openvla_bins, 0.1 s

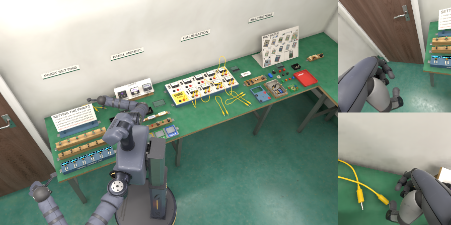R -534 -60 2286, -9 59 80, 1 -80 59, 14, tips 17 27 106, 17 67 108, 6 44 74, -10 40 66, -21 39 60. L -671 419 1513, 7 44 90, 89 39 -26, 11, tips 17 -28 106, 17 -65 107, 6 -43 74, -10 -40 66, -21 -39 60. Base. Camera 1851, 2 -60 -80

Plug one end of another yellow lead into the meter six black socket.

128 133 132 128 128 128 38 128 128 128 128 128 128 128 128 128 128 128 128 128 128 128 128 128 128 128 128 128 30 128 128 128 128 128 128 128 128 128 128 128 128 128 128 128 128 128 128
